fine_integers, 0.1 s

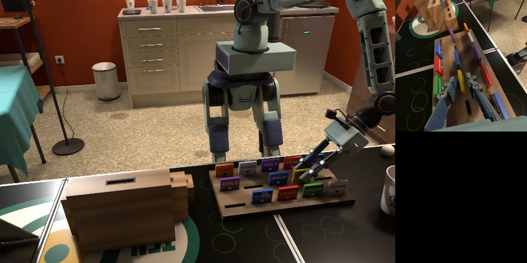R 519 15 59, -2 -69 -73, -100 3 0, 30. Base. Camera 1135 -416 596, -85 15 -50, 18 98 -2
51861,1460,5865,17473,-18054,6977,2987,0,0,0

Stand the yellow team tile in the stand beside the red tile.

51839,1453,5555,17588,-18020,6916,2987,1,-4,0
